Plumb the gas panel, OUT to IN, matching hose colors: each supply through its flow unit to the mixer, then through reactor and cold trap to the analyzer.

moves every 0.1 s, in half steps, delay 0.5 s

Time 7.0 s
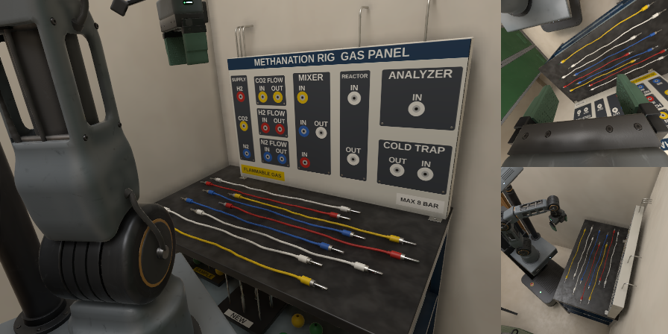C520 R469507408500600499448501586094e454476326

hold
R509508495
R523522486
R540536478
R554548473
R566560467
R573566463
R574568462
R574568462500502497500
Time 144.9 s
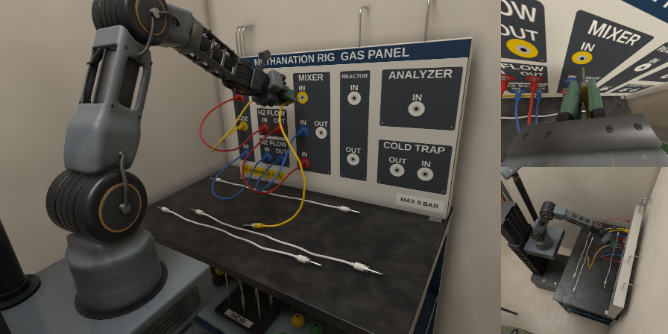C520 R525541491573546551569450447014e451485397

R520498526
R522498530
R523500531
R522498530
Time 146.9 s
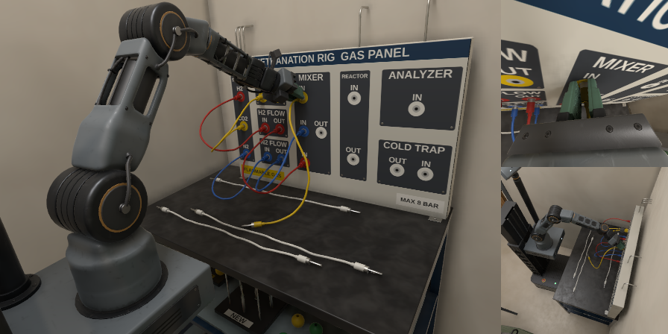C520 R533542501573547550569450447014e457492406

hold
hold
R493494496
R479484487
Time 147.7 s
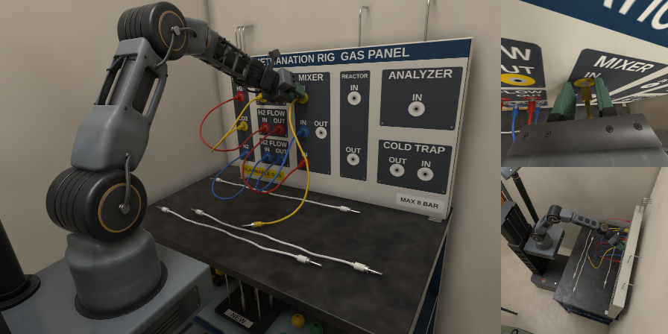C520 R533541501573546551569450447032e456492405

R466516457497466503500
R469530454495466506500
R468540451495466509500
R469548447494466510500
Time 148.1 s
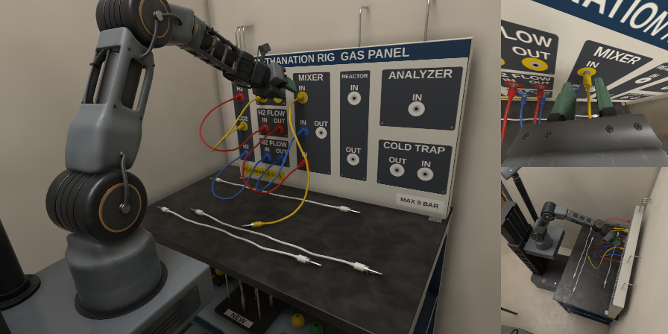C520 R524536495568546556573450453032e452486398

R472558444494466510500
R475564441492466512500
R478566441492468512500
R478568441489468512500
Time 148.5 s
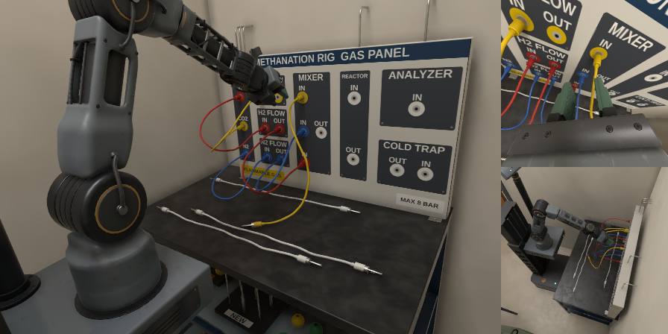C520 R516540485550550570584452474032e448481387

R481568443489468512500
R484568446491468513500
R485566447491468513500
R485562450492468512500
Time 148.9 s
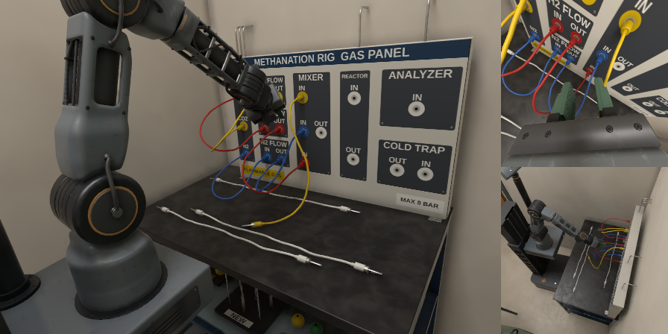C520 R510552473526557578591459499032e448479381

R485560453492468512500
R487558457491468513500
R489554464492468515500
R489552470495468514500
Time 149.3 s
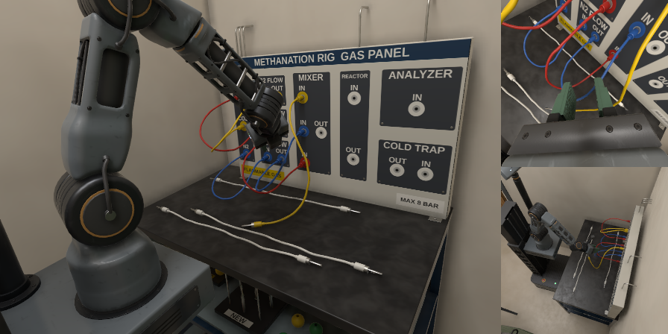C520 R505567460501564577592469524032e453480380

R488550474494468513500
R490548478495468512500
R492546482497468513500
R496548486497466513500
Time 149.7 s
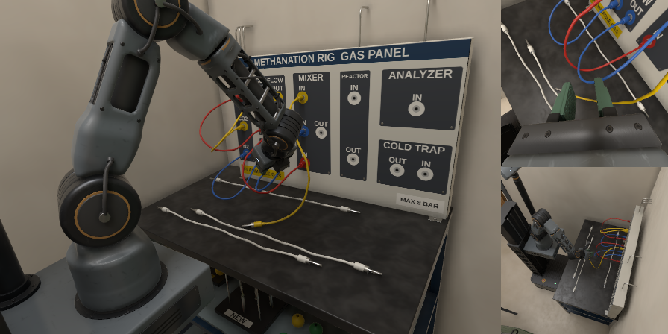C520 R502580450476567571586480548032e463484383

R499548492498466511500
R501548496498468511500
R504548501496468510500
R508548507496470507500
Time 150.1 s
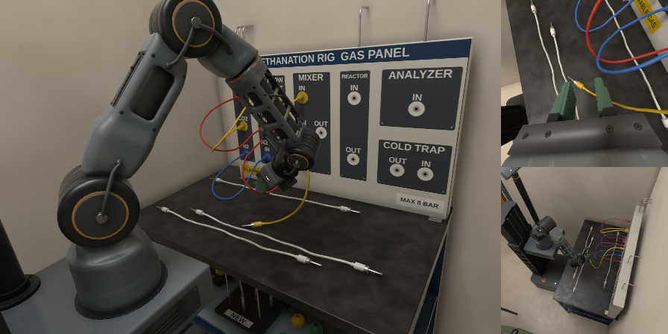C520 R500591444453565560573490568032e474492387

R509542508499476504500
R509532508500482503500
R508520507500488503500
hold
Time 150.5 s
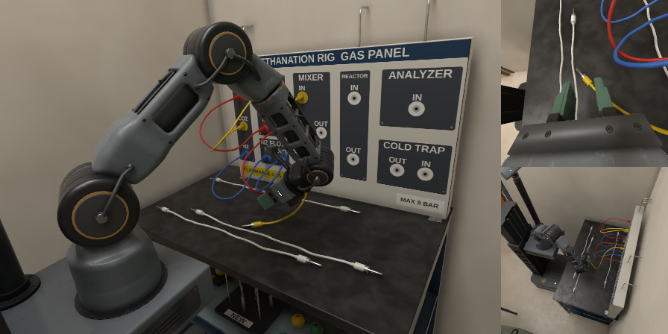C520 R500602442434561544553497584032e485503393

hold
hold
hold
R474510512500498500500
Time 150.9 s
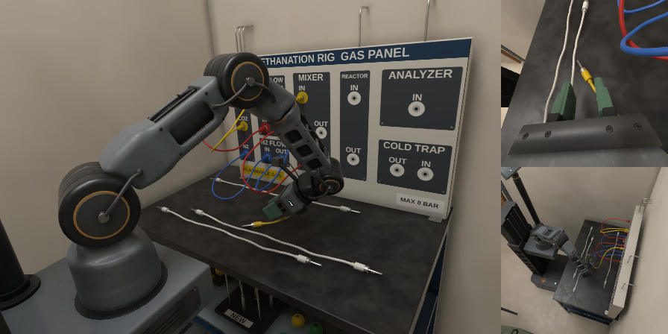C520 R502610444425558531538500592032e491515399

R451520523500496500500
R449530522
R461534514
R478534507
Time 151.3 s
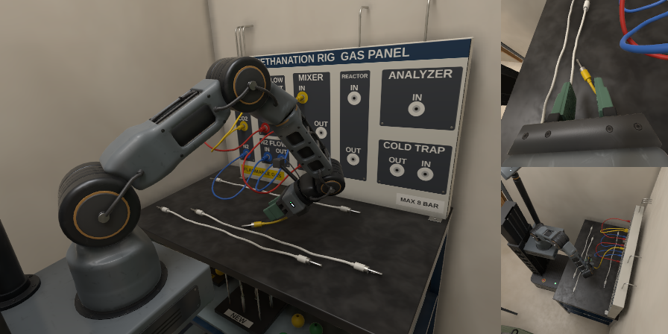C520 R502610444424558530537500593032e492517400

R488530505
R496518502
hold
hold
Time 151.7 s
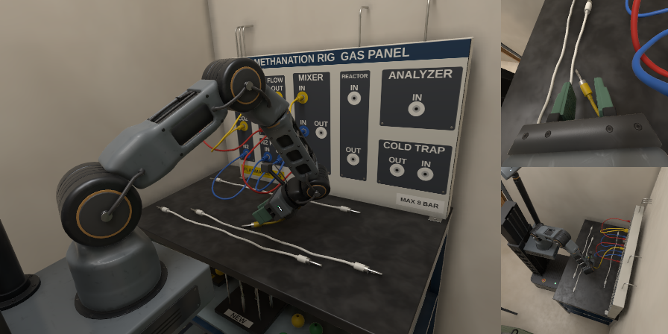C520 R493615448424558529535500594032e490518403

R500500500501500498468
hold
hold
hold
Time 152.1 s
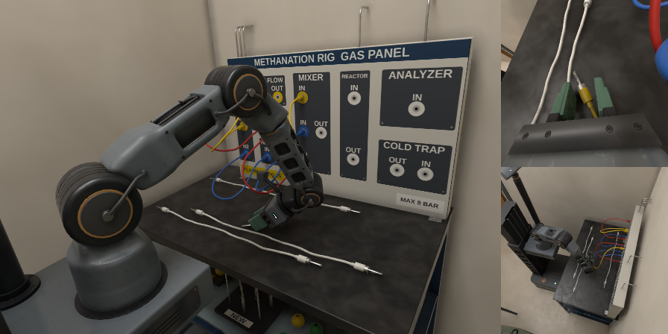C520 R490620449424558529535500594032e490521406

hold
hold
hold
hold
hold
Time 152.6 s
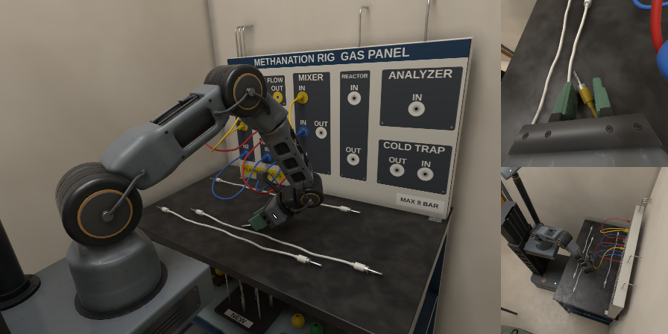C520 R490620449424558529535500594024e490521406

hold
R500480497
R497458495501502498500
R495438485502508494500
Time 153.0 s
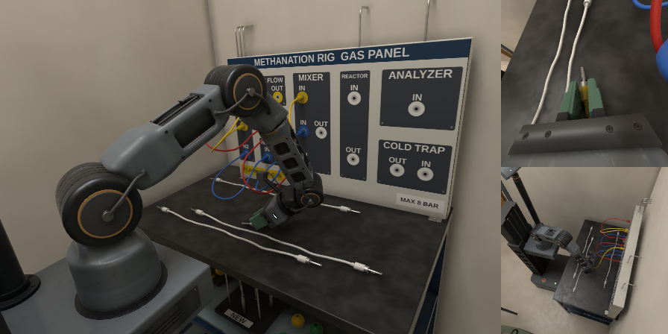C520 R490620449424558529535500594014e490521406

R493424475505514491500
R494414468509520487500
R495412466511522481500
R499418470511524478500
R504424477510524477500
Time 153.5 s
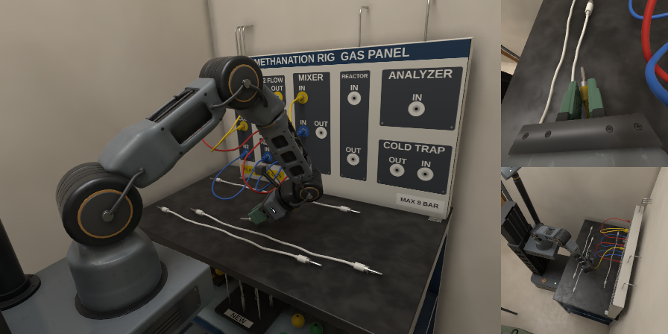C520 R490614448425559531537498593014e489517404

R509430484508526478500
R512432489510526479500
R513432498511528481500
R512434508510528482500
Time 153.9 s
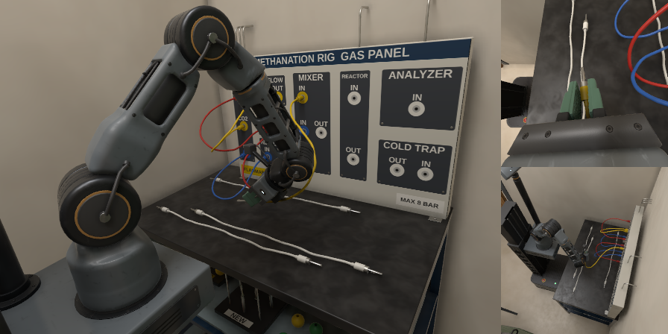C520 R489596441439565546550486586014e478497393

R507434519512530486500
R502432531512532492500
R497432543514532499500
R495434551516532503500
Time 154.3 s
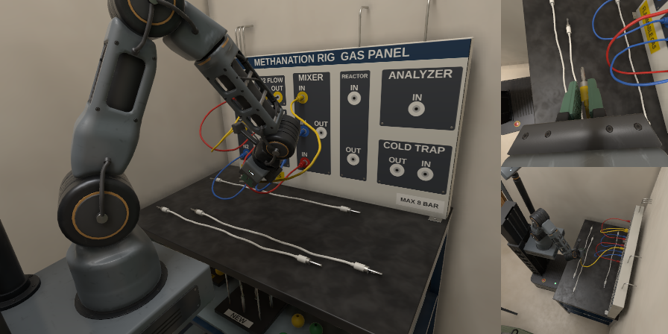C520 R491580438462569561563471572014e462483380

R495436557516532509500
R497436561516530512500
R501436559516530512500
R507436556516530512500
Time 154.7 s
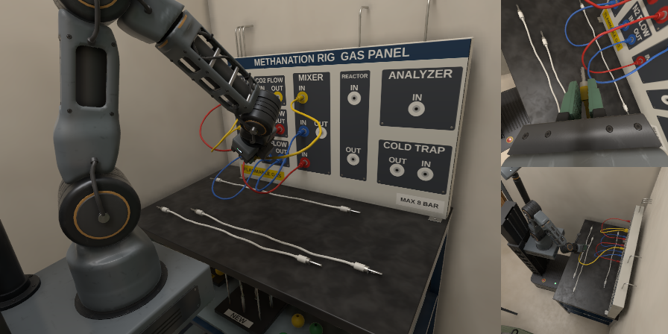C520 R492565443484566573575460553014e447478372

R512434553518530513500
R518434550516530512500
R520436547516530512500
R523440544516530512500
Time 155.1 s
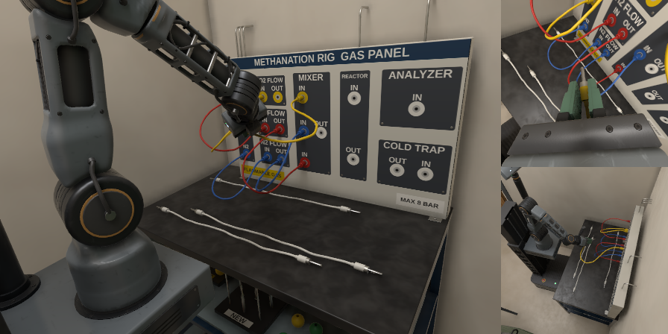C520 R491551456499556583587460528014e438476369

R524448542514530512500
R523454544512530513500
R521468545509532514500
R520482547507532514500
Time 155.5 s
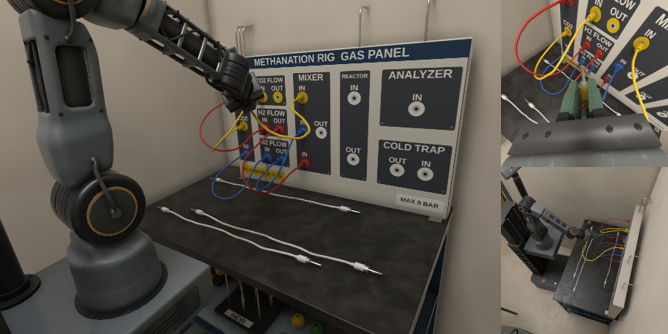C520 R494537468514546587594467502014e436476368

R518504550501532514500
R512526553495534514500
R508544558491534511500
R507556559488532505500
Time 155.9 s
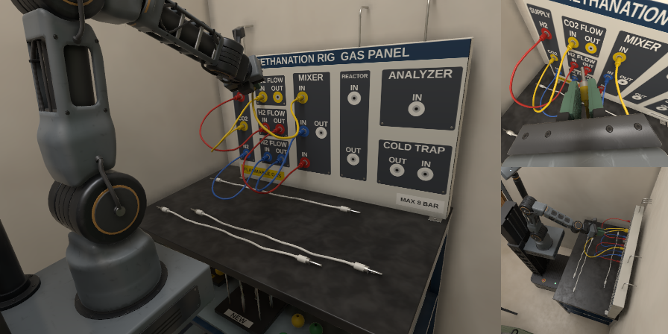C520 R499526478531540587595477477014e437476370

R511556557487526502500
R516548554489522501500
R517532544493514499500
R515516532497506500500
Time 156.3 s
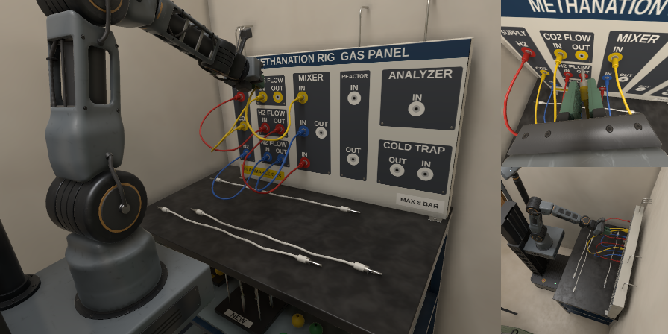C520 R503529489547545576587487453014e441478379

R511504515
hold
hold
hold
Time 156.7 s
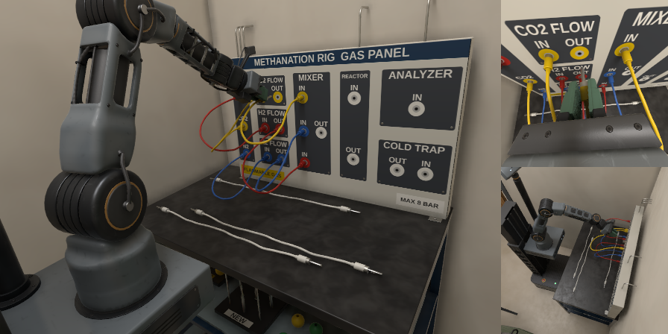C520 R506540502560552561577483439014e446484396

hold
R509500511
R517500520
R518502521
R517498520
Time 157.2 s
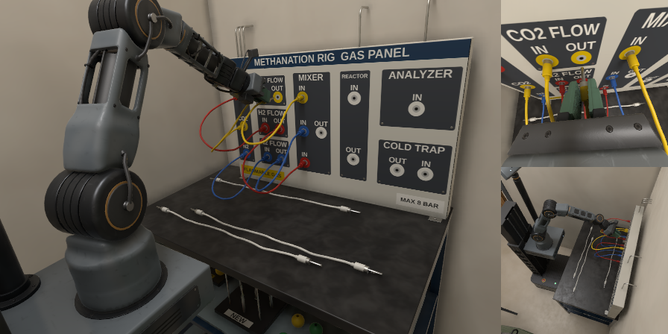C520 R507541505561552560576483438014e447486401

R517498523
R520500526
R523500528
R523500531
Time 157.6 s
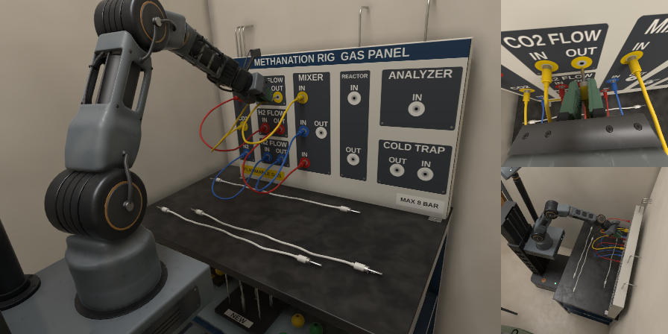C520 R510542508561552560576483438014e449488403

R522500527
R519500524
hold
hold
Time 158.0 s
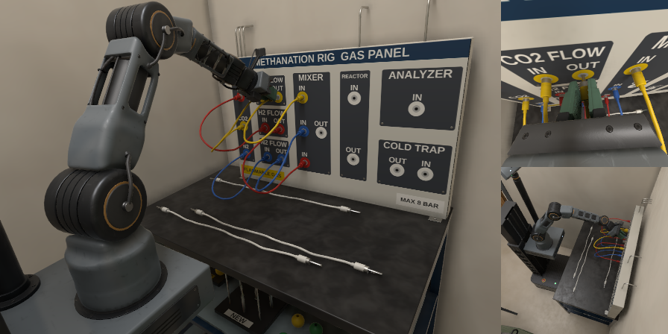C520 R513541512561552560576483438014e451491407

R505500507
R498500499
R498500496
hold
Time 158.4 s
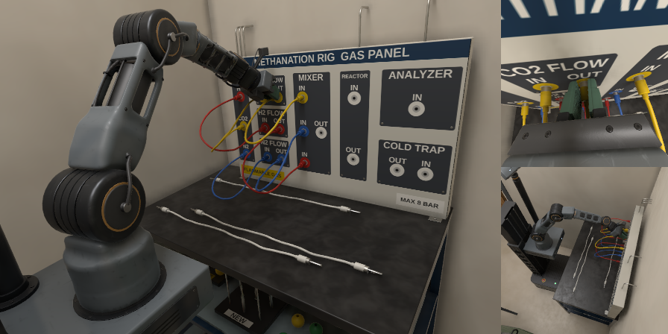C520 R515541515560554559576482438014e453494410

hold
R500498497500500500540
R500498497500500500540
R498498499500502500540
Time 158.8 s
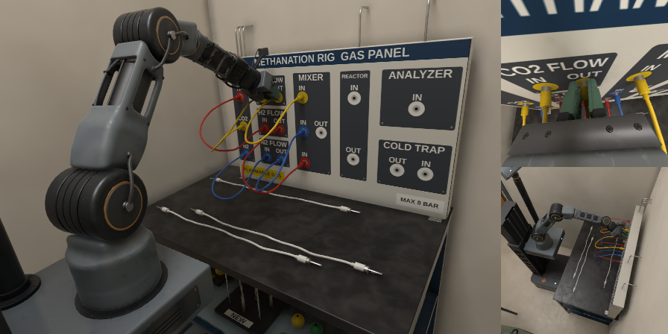C520 R515542515561552560576483438014e453493409

R498498499500502500540
R498498499500500500538
hold
hold
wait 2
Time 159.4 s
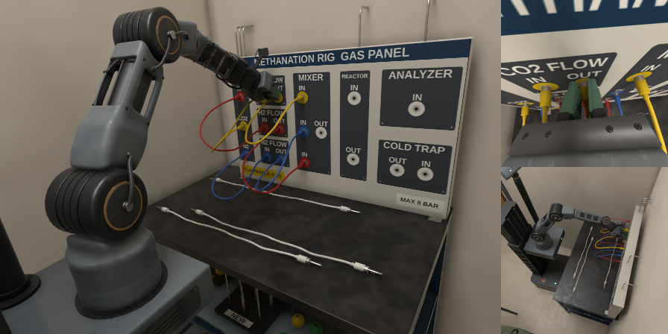C520 R515542515561552560576483438019e452493409

hold
R498498496
R489488488
R484476476502502501500
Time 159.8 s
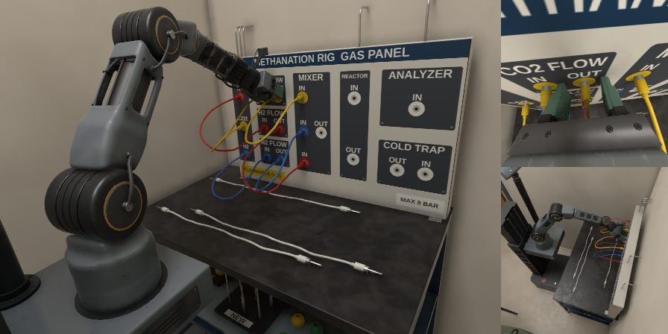C520 R515541514561552560576483438055e452493409

R497470455506506505500
R518470436511512509500
R543478426515520513500
R560488425518524516500
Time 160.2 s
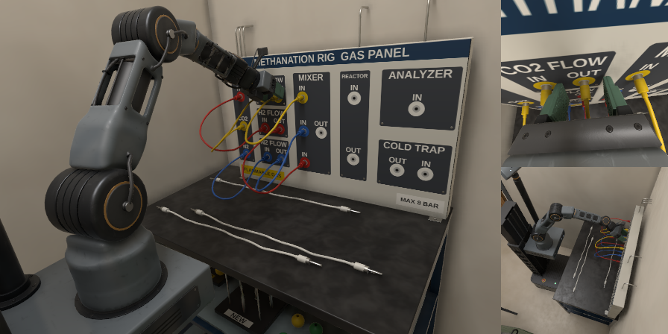C520 R515541514561552560576483438057e452493409

R571498424518524516500
R571506424517526514500
R569520425515528513500
R566532428511528512500
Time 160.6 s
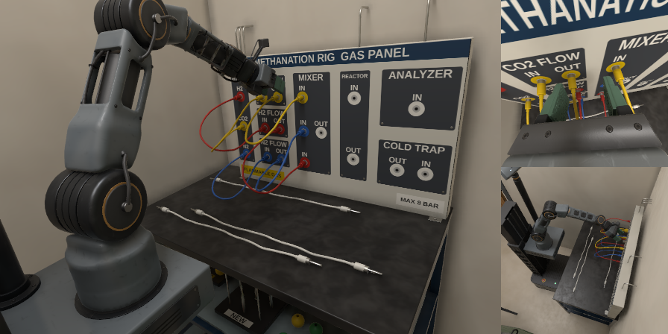C520 R516534503562551559573491432057e450487401

R559548429505528510500
R549562431501528508500
R541572438496526507500
R534580442493522505500
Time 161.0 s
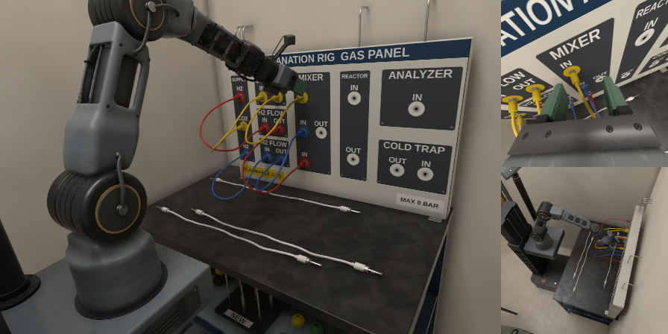C520 R531535486567551553558509419057e452484393

R526588449490518502500
R520590456489514498500
R512594465487510497500
R508598473487504497500
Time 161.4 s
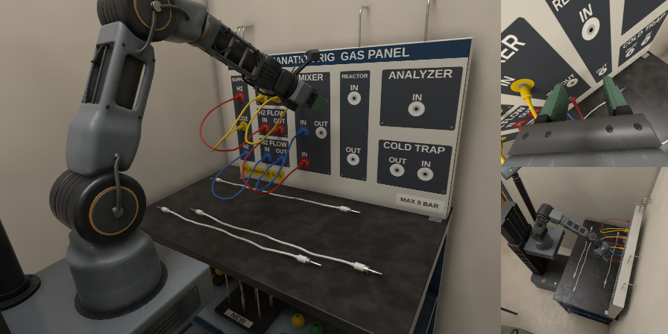C520 R543546470573555540539515409057e456484391

R503598481488502495500
R499600489491500495500
R494600495494500498500
R491600498497502497500
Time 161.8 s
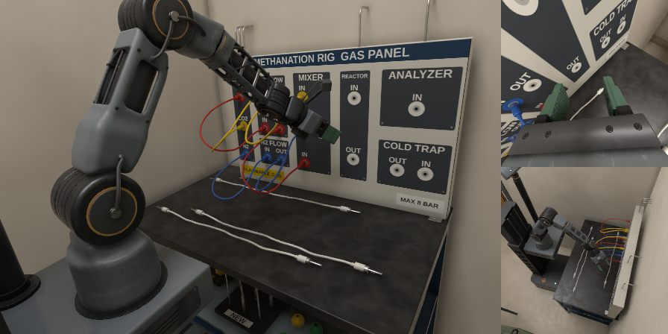C520 R549566459577558527527508404057e461488394

R493592502500502494500
R493580505502502494500
R493562505504502495500
R495544503504502495500
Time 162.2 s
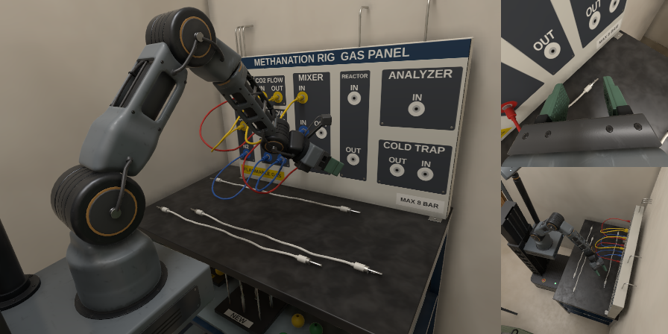C520 R549588456579557522526500404057e469496402

R497522503
hold
hold
hold
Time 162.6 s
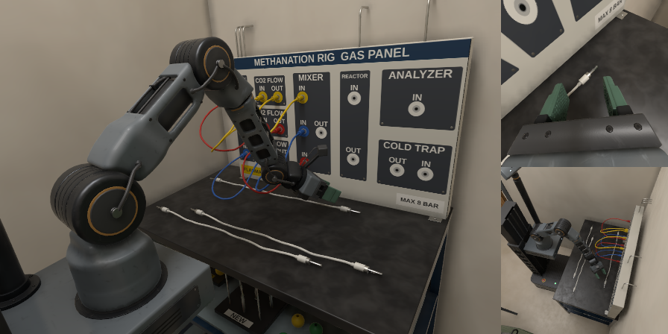C520 R547607456581554520525499403057e475508411

R534506506
R565516514500498500500
R563528513
R545530510
R525530508
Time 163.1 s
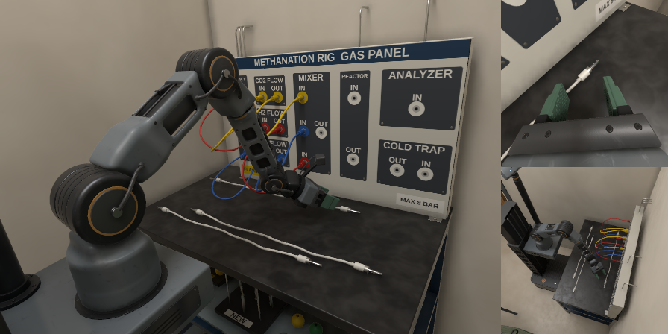C520 R547612457582553521524500403057e477512413

R513528503
R504518501
hold
hold
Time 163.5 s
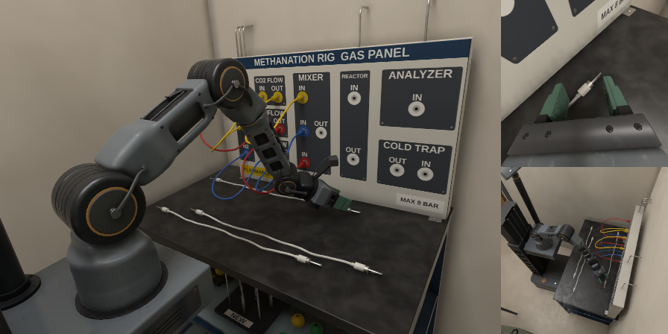C520 R557615459582553521525500403057e482519414

R500502500500500500460
R500502500500500500460
R500502500499500502460
hold
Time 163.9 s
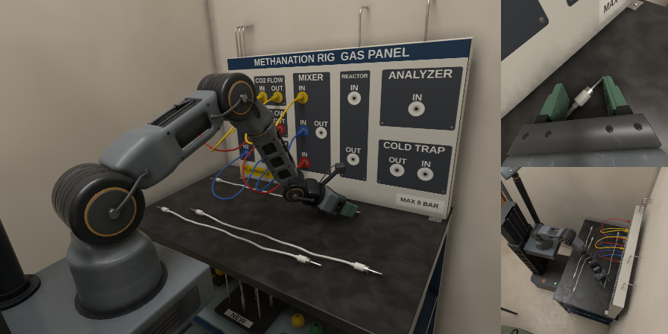C520 R561620460582553521525500403057e485525415

R500502500502500501460
R501502498500500500460
R500502503500498500464
hold
hold
